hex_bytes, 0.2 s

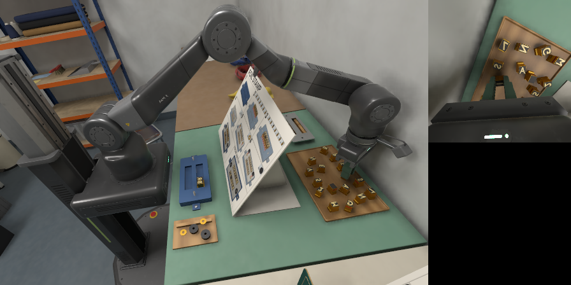R 326 507 424, 0 100 0, -81 0 -59, 17. Base. Camera 541, -9 62 78, 99 14 0

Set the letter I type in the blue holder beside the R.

7B88556567ED8127C8FF4800800800
